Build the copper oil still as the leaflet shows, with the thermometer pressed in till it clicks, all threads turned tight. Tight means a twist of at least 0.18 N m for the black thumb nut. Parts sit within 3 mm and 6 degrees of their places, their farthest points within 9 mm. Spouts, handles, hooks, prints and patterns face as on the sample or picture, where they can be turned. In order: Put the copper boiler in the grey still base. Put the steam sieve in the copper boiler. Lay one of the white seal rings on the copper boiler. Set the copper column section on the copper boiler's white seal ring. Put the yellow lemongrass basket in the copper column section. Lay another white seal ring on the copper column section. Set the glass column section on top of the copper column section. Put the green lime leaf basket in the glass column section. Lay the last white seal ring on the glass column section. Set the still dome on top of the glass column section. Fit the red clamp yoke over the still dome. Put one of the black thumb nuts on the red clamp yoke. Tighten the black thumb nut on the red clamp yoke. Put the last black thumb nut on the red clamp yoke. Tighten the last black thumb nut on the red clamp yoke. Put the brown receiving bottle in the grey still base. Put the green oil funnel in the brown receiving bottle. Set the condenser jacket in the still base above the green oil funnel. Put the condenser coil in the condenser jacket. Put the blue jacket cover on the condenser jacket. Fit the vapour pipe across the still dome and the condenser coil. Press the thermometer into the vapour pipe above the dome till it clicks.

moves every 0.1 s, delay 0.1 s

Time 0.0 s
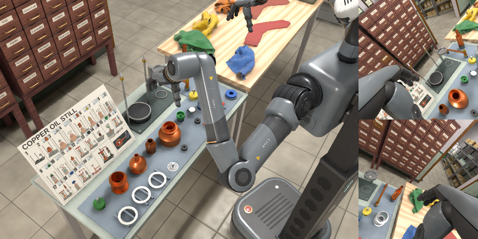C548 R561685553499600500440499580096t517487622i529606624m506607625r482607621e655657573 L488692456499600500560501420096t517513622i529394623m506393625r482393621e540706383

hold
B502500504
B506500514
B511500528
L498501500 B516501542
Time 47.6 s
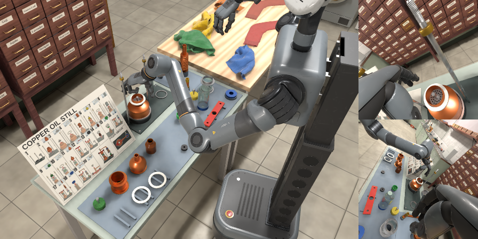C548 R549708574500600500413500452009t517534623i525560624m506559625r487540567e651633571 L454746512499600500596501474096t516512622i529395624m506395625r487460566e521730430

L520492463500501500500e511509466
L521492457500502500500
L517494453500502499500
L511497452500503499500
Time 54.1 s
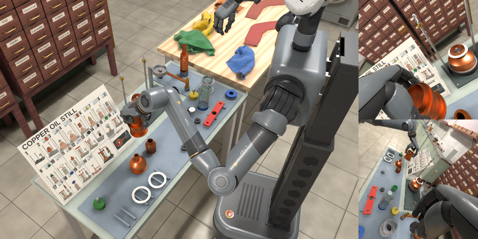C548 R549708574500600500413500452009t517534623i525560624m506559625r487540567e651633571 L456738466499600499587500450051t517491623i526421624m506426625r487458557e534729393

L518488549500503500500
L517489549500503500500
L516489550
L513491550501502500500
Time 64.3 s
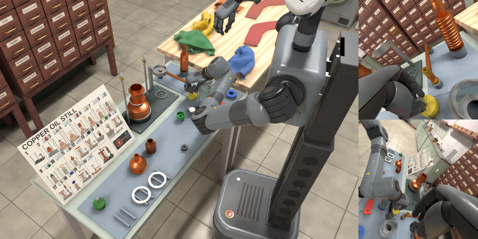C548 R549708574500600500413500452009t517534623i525560624m506559625r487540567e651633571 L515777551493600502596508474004t517463624i525440625m506446624r487460566e523726454

Lt501493498i499506498r500500497
Lr500500497
Lr500500497
L500497500
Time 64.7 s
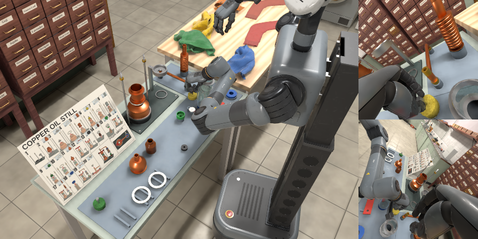C548 R549708574500600500413500452009t517534623i525560624m506559625r487540567e651633571 L515777551493600502596508474003t517463623i525440625m506447624r487460561e524726454

L500486500m500501499r500500497
L498472498e492491500
L492462491e486488492
L484459482500501500500t502492498r500499499e483488483
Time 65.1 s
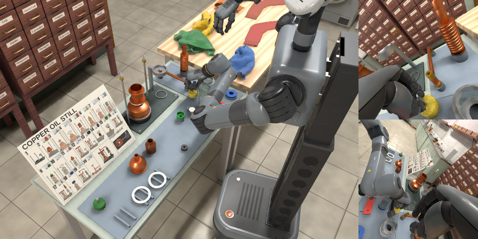C548 R549708574500600500413500452009t517534623i525560624m506559625r487540567e651633571 L514770551493600502596508474003t517463623i525440625m506447624r487460559e522724454

L477462475500504500500i499507498m500502499e481488473
L472466471500507500500t502490497e480487466
L470467471500507500500t502489497i499508498m500503499r500499499e482486464
L469466473499507500500e485484466
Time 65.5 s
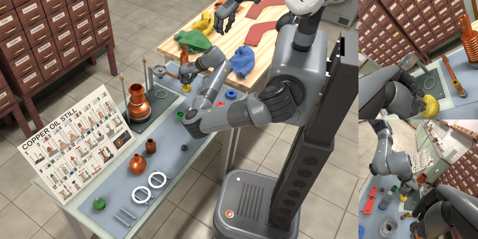C548 R549708574500600500413500451009t517534623i525560624m506559625r487540567e651634571 L503752539492600503594508467002t517462624i525440625m506447624r487459558e512717438

L469465476499508500500r500499499e487482468
L468465477500507500500i499509497r500499499e489482469
L467465478500507500500e491482471
L466466479500507500500e493481474
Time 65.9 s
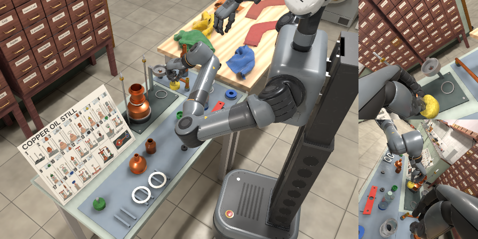C548 R549708574500600500413500451009t517534623i525560624m506559625r487540567e651634571 L490736528493600503590508457002t517462624i525440625m506447624r486458556e507709425

L464468481500507500500
L460471483500507500500
L455479488500507500500
L451488494500506500500
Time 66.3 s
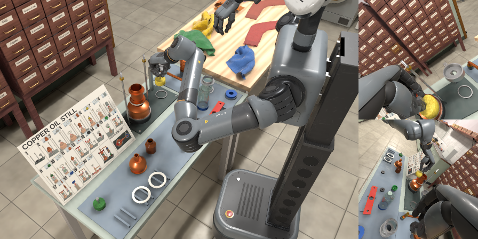C548 R549708574500600500413500452009t517534623i525560624m506559625r487540567e651633571 L473722520493600504584508447002t517462624i525440625m506447624r486457556e505701417

L450500500500504500500
L453508503
L470517503
L488520502e501504502
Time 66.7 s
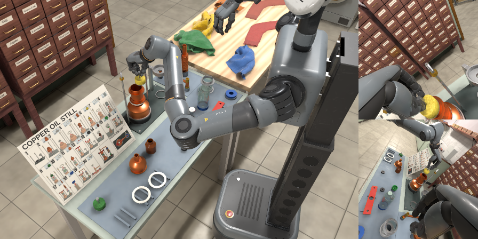C548 R549708574500600500413500452009t517534623i525560624m506559625r487540567e651633571 L452723519494600504581507442002t517462624i525440625m506447624r486457556e504700420

L498514501
L500505500t501493498i499507498m500499500
L500502500
Lr500500501
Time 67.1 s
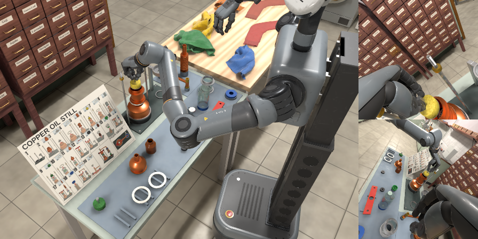C548 R549708574500600500413500452009t517534623i525560624m506559625r487540567e651633571 L450728520494600504581508442002t517462624i525440625m506447624r486457556e504701420

Lt502493498m500501500
hold
L501500499501500500500
L501506499502500500500
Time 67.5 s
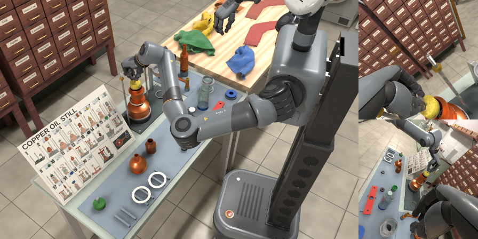C548 R549708574500600500413500452009t517534623i525560624m506559625r487540567e651633571 L450728520494600504581508442002t517462624i525440625m506447624r486457557e504701419

L501513499503500500500
L500517500503500499500
L499517500
L500518500500500500500
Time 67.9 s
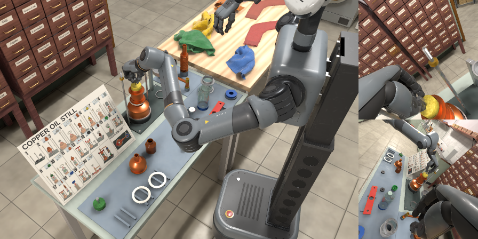C548 R549708574500600500413500452009t517534623i525560624m506559625r487540567e651633571 L450733520494600508581509443002t517462624i525440625m506447624r486457557e506704418

L500518499
L500516499
L500513500
L500509500
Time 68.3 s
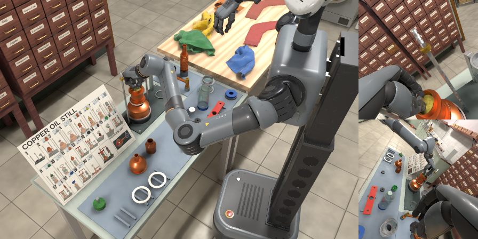C548 R549708574500600500413500452009t517534623i525560624m506559625r487540567e651633571 L450741519494600508581509443002t517462624i525440625m506447624r486457557e507707418

hold
hold
hold
hold
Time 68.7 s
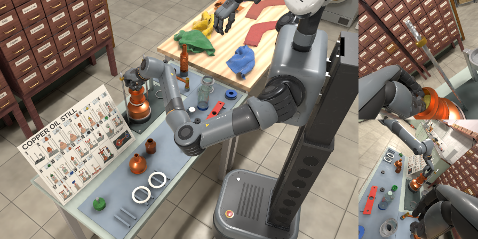C548 R549708574500600500413500452009t517534623i525560624m506559625r487540567e651633571 L450743519494600508581509443002t517462624i525440625m506447624r486457557e508708418

L500500500t501495498i499506498m500499500
Lt500498499i500502499m500499500
Lt500501500i500499500
Lt500501500i500498500m500499500
Lt500502500i500498500m500498500
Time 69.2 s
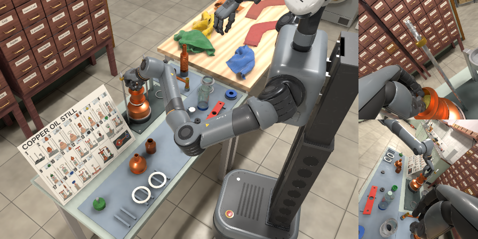C548 R549708574500600500413500452009t517534623i525560624m506559625r487540567e651633571 L450743519494600508581509443004t517464624i525439625m506446624r486457557e508708418

Lt500503500i500498500m500497500
Li500498500m500496500
Lt500503500i500499500
L500499499i500501500m500497501
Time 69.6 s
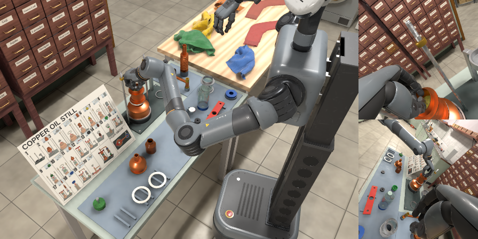C548 R549708574500600500413500452009t517534623i525560624m506559625r487540567e651633571 L450743520494600508581509443008t517465623i525436625m506443624r486457557e508708418

L500494499
L500488500t500503501
L500487500i500501500m500499500r500500501
L501489500t500499500i500502500r500501505
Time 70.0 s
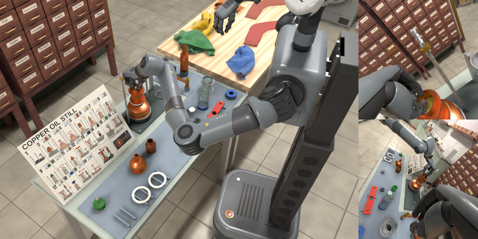C548 R549708574500600500413500452009t517534623i525560624m506559625r487540567e651633571 L450740519494600508581509443011t517467624i525438625m506442624r486457557e507707418

L501493500i500502499r500502506
L500497500r500502507
hold
Lr500500503
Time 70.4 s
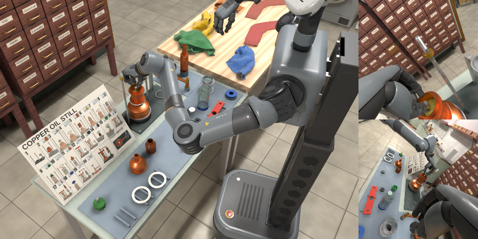C548 R549708574500600500413500452009t517534623i525560624m506559625r487540567e651633571 L450737519494600508581509443009t517466624i525440624m506441624r487460564e507706418

Lr500500502
Lt500505501i501494502m500503498
Lt499519503i502479504m500512486
Lt499535501i503464501m500517468
Lt500540497i503463497m500510459
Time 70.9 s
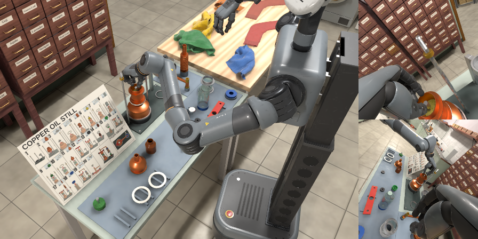C548 R549708574500600500413500452009t517534623i525560624m506559625r487540567e651633571 L450737519494600508581509443022t516477626i526427628m506449616r487460567e507706418

Lt501530495i503475495m500502466
Li501488497m500499481
Lm500500493
hold
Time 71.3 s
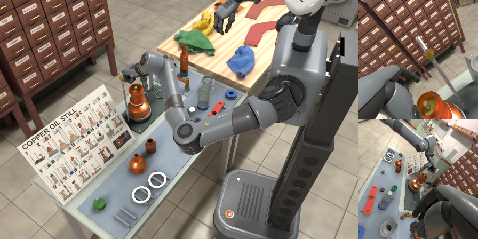C548 R549708574500600500413500452009t517534623i525560624m506559625r487540567e651633571 L450737519494600508581509443069t517511622i529395624m506456576r487460567e507706418

Lt500501500
L501499499t500491502i500502501
L507493496t500485502i499507501
L515485492500499500500t500483498i499512501e500495489
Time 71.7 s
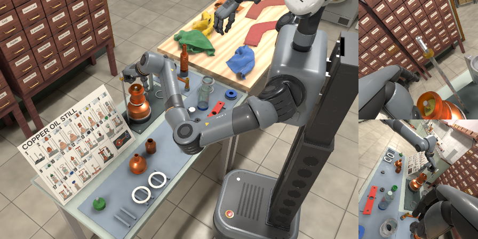C548 R549708574500600500413500452009t517534623i525560624m506559625r487540567e651633571 L452736519494600508581509443062t517506623i529398625m506456575r487460567e507706417

L527483485499497500500t500487493i499511500e502495481
L535486477499496499500t500488487i499508499e506499474
L530495466499496499500t500488487i499507493e510500466
L519503457499496499500t500489490i499511486
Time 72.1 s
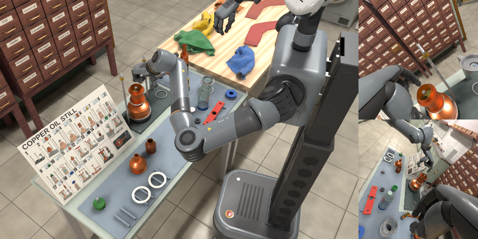C548 R549708574500600500413500452009t517534623i525560624m506559625r487540567e651634571 L464731509494600507584509447037t517487612i527412624m506456575r487460567e509705406

L509508452499496499500t500490496i499511485
L502512450498496499500t500491499i499510490
L497514451498496498500t500492500i499510496
L495515451499496498500t500497500i499510499
